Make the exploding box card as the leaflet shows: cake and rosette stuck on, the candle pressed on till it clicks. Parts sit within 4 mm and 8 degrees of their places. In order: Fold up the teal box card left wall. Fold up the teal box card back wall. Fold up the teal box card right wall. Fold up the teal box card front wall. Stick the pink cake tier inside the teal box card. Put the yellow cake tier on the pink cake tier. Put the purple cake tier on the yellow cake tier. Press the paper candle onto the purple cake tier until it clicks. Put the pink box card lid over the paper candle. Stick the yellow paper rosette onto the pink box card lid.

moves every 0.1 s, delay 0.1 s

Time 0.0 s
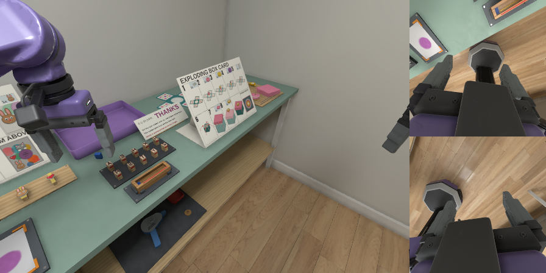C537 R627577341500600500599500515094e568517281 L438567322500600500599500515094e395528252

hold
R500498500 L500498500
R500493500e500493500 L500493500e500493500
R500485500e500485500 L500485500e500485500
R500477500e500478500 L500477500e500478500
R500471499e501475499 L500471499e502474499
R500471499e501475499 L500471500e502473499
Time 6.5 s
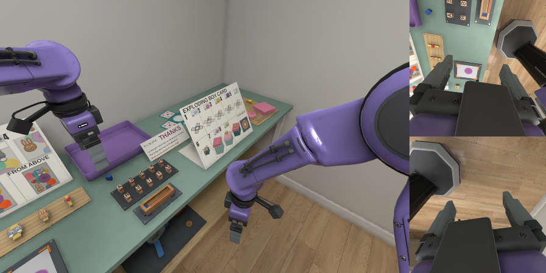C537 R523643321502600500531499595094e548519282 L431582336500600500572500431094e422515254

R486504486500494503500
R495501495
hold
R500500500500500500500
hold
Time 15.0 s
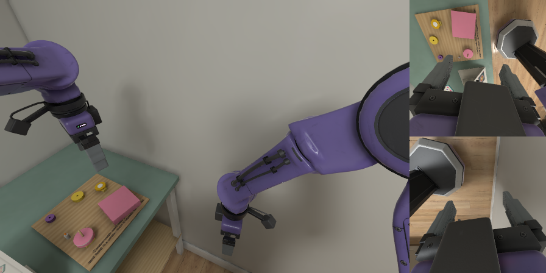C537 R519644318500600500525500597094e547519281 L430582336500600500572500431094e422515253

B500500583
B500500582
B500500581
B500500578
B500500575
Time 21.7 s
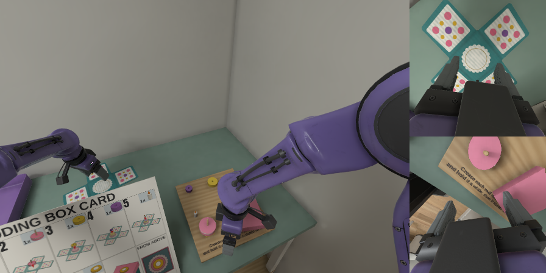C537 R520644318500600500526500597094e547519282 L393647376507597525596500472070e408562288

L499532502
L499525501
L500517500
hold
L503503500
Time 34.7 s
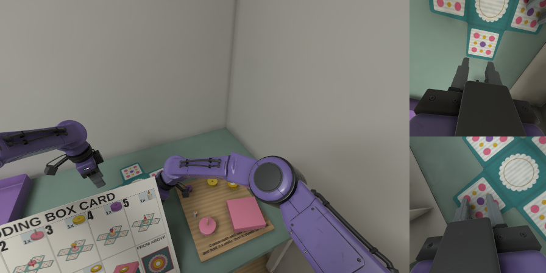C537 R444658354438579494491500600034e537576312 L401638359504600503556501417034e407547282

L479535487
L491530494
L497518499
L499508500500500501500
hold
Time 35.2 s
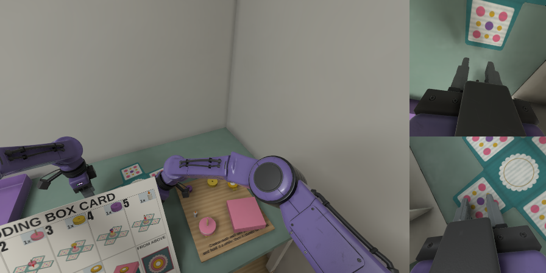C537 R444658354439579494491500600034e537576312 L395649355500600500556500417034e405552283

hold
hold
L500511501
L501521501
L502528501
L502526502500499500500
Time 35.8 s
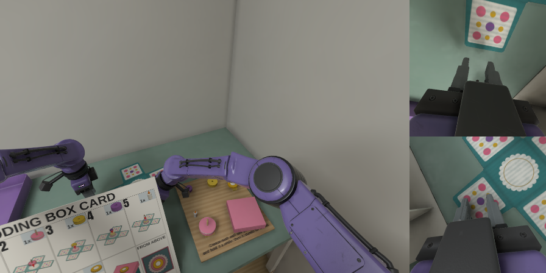C537 R444658354438579494491500600034e537576312 L395653355500600500555500417034e406554284

L502520502
L503514503
L504507503
L504503503
L504503504
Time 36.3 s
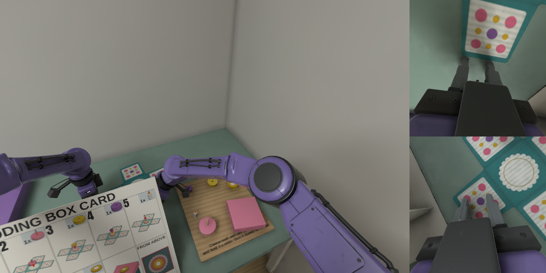C537 R444658355439579495491499600034e537576312 L397660356500600500556500417034e407559287

L505502504
L505499503
L505496503
L505492503
L506489504
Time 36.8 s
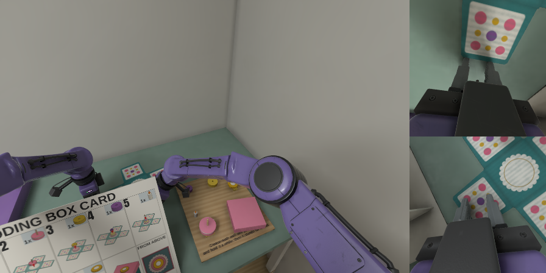C537 R445658354439579495491500600034e537576312 L397660356499600500556500417033e408559287

L508485504
L509482505
L512479506
L514478508
L514479508
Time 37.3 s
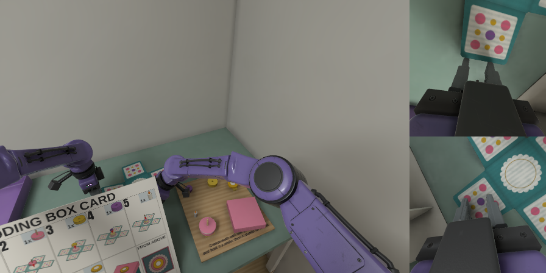C537 R445658354439579495491499600034e537576312 L399653358499600500556501417033e409555286

L515480509
L518483511
L522484515
L525488518501500498500
L526492519501500498500
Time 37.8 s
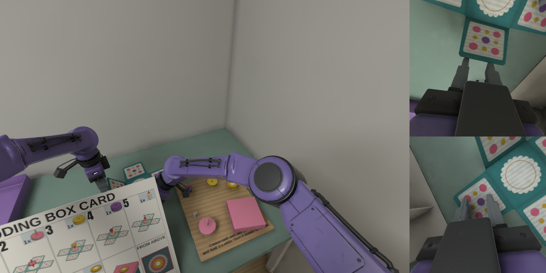C537 R444658354439579494490500600034e537576312 L408643363500600500556500417034e414553288

L527499519503500495500
L527505519505500493500
L525513518505500492500
L523519517505500493500
L521523515504500494500
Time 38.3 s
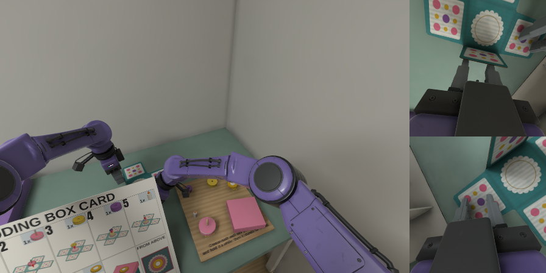C537 R444658354439579494490500600034e537576312 L419643371507600505556500417034e417557290

L518525513504500494500
L513524510504500495500
L509523507504500495500
L506519505
L503514503
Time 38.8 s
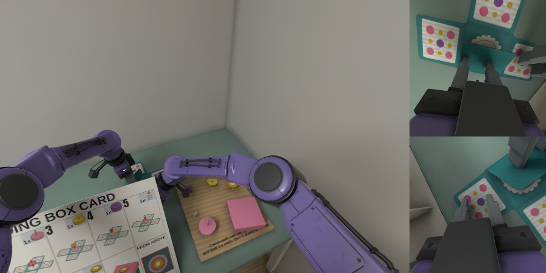C537 R444658354439579494490500600034e537576312 L427654376516598511556500417034e418566293

L501508502
hold
hold
hold
hold
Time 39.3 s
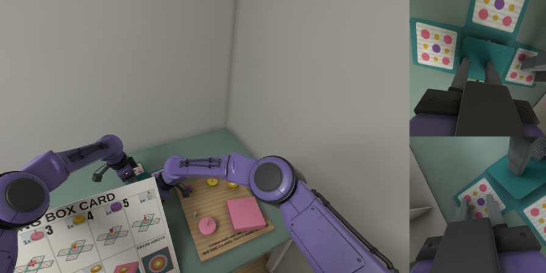C537 R444658354439579494490500600034e537576312 L428657377517598512556500417034e419569294

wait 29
L499499501
L499489500499502501500
L499478500499504501500
L499469500499504501500
L499466499499503501500
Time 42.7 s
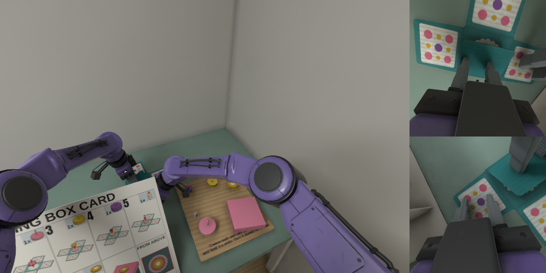C537 R444658354439579494490500600034e537576312 L428653377517598511554500416034e419566293

L498464499
L498467499499501502500
L496480499498500503500
L494494498497500504500
L489505494495500506500
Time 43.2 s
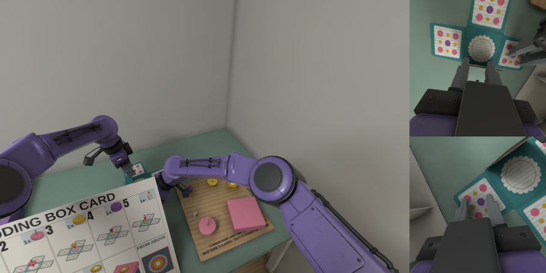C537 R444658354439579494490500600034e537576312 L427638376514599510552501414034e419558291

L483509491494500509500
L479511488494500510500
L478513488494500509500
L484513491
L493511496
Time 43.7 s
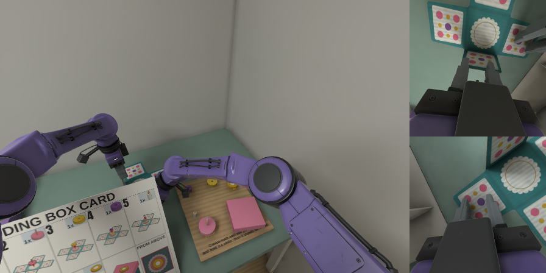C537 R444658355438579495490499600034e536577313 L420638372502600502552501415034e420557292

L501503501501500498500
L505494503502500496500
L506488504503500495500
R499503500 L505483504503500496500
R499497500 L502488503502500497500
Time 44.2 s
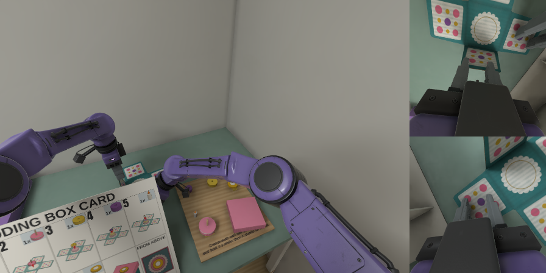C537 R444658354439579494490500600034e537576312 L419636371503600502552500415034e419555290

R499490500
R499485500
R501483499 L500499499500502500500
R507484493 L500498497501510501500
R514485486 L500498494502519503500
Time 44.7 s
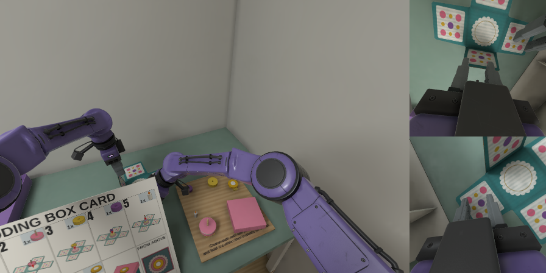C537 R444654354439579494490500600034e538572312 L420633371506600504551500414034e419553289

R525489475 L499499493503527504500
R532492468 L500499492503530504500
R530495469 L499498491503531504500
R523497476 L499499491504531504500
R513499486 L499499491504531504500
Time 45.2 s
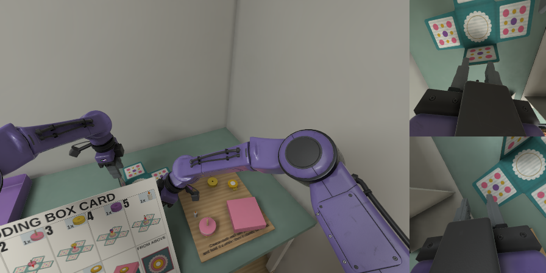C537 R455649343439579495491499600034e550559312 L420633369503600506514506401034e415549286

L499499492505531503500e482493488
L499499492505531502500
L500499491505531502500
R500500500 L500498491505531502500
L501499491505532501500
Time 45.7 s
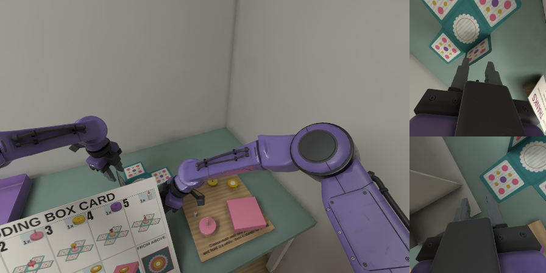C537 R458648340439579494490500600034e553556312 L419632365503599513464513408034e408545280

L501499491505532500500
L501499491505531500500
L501499492505528499500
L501499493504524499500
L500500496503515499500
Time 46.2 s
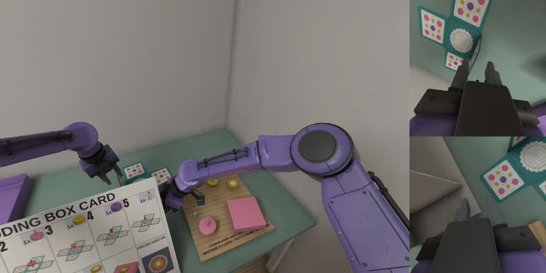C537 R458648340439579494490500600034e553557312 L420631360511598519422520441034e397546274

L500500498501507500500
hold
hold
hold
hold
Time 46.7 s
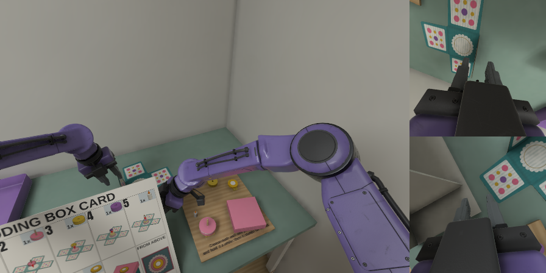C537 R458648340439579494490500600034e553557312 L420631359512597519416521449034e395547273

L501499499
hold
hold
hold
L501513502
L503525505
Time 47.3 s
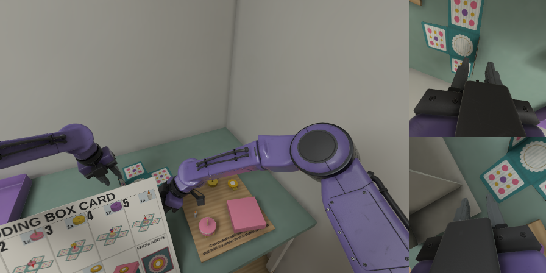C537 R458648340439579494490500600034e553557312 L420632360512597519416521449034e396547273

L504532507
L504528506
L502518504
hold
L500501500501501500500
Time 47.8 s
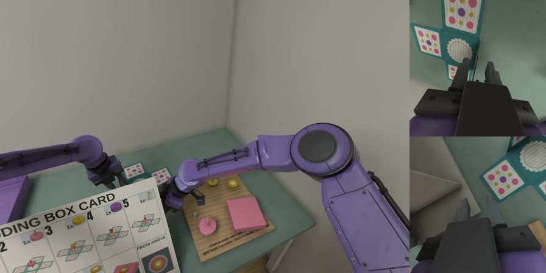C537 R458648340439579494490500600034e553556312 L421643362513597519416521449034e398552278

hold
hold
L500499500500500500466
hold
hold
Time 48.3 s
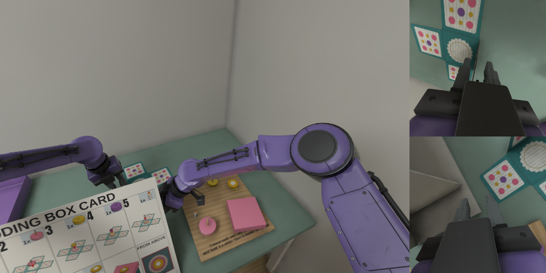C537 R458648340439579494490500600034e553557312 L421643362513597519416521450014e397552278

hold
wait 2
L501500499500498500500
L505500497500490500500
L509500494500480500500
L513500493500473500500
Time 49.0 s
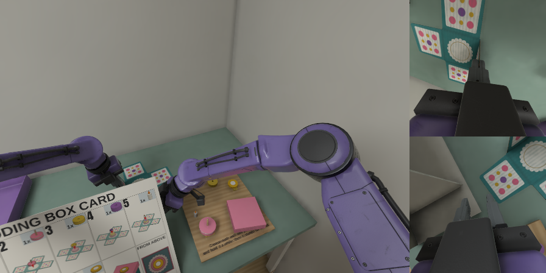C537 R458648340439579494490500600034e553557312 L422643361511597520420521444000e399550278

L515500493500471500500
L515500495500471500500
L516500496500470500500
L516500497500470500500
L517500498500470500500
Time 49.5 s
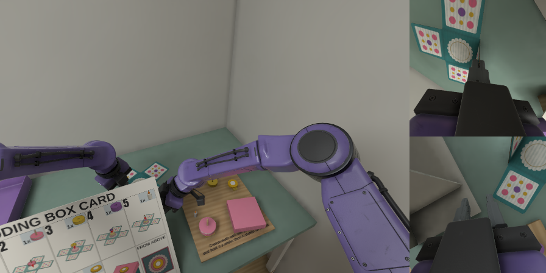C537 R458648340439579494490500600034e553557312 L428643359502597523450521416000e409542279

L517500500500470500500
L517500501499470500500
L516500502499470500500
L515500502500471500500
L514500501500471500500
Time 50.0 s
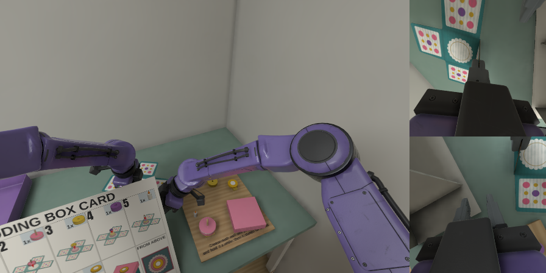C537 R458648340439579494490500600034e553557312 L436643359491597521495521402001e427537283

L514500498500471500500
L513500497500472500500
L511500496500475500500
L507500497500484500500
L503500498500493500500
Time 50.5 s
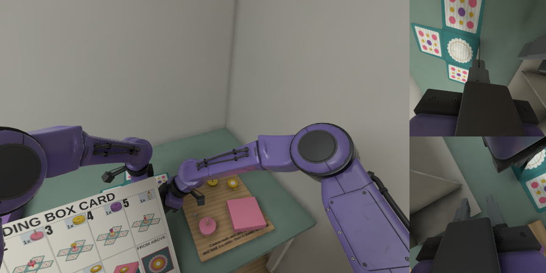C537 R458648340439579494490500600034e553557312 L442643358482597515542521412001e442538284

hold
hold
hold
L500500500500500500534
hold
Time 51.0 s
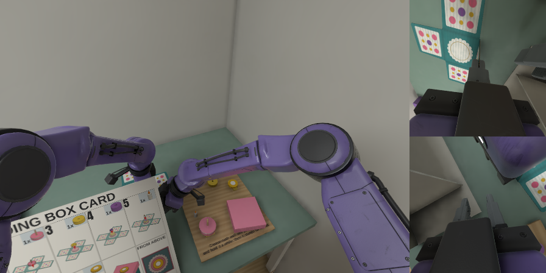C537 R458648340439579494490500600034e553557312 L443643358482597514544521413000e443538284

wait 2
L500500500
hold
L500498500e495499500
L502487498
L505475496
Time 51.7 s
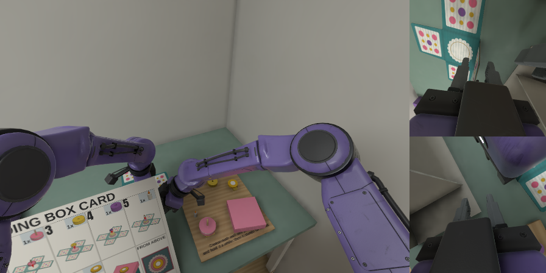C537 R458648340439579494490500600034e553557312 L443643358481597514545521413035e442538284

L506468495
L506470495
L504481497
hold
L500499500
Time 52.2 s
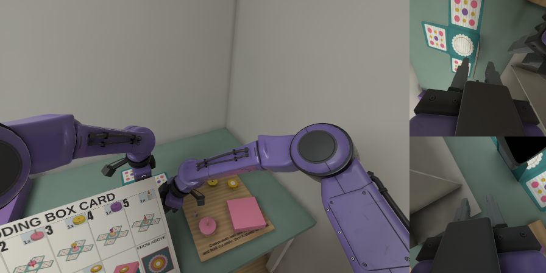C537 R458648340439579494490500600034e553557312 L445631356481597514545521413035e442531279

hold
hold
R496490508504494497500 L486500499499500499500
R490480518508488494500 L470501498498500497500
R481470533513481492500 L451502498497500496500
